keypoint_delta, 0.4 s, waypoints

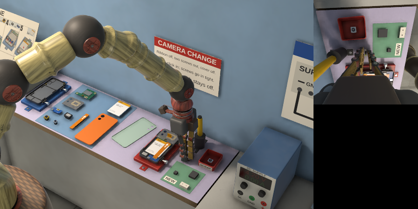R 101 1259 1300, 9 99 -5, -55 0 -83, 13. Camera 1280, 0 62 78, 100 0 0

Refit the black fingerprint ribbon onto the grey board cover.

R500501500492500489506500510
